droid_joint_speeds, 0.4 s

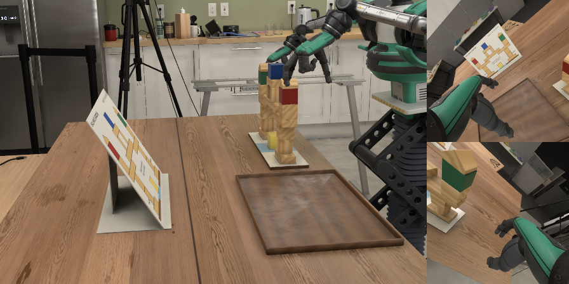R joints 70 124 -81 119 101 -35 -8, 330 -520 204, -1 0 -100, 100 0 -1, 56, tips 15 11 125, 24 82 126, 6 82 126, -10 40 66, -22 39 60. L joints 106 84 -82 137 74 -79 54, 411 246 325, 0 0 -100, -100 1 0, 96, tips 15 12 123, 24 -105 125, 7 -106 125, -10 -40 66, -21 -39 60. Torso joints 257. Base. Camera 817 1699 580, -9 -96 -28, -99 10 -2

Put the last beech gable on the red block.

done
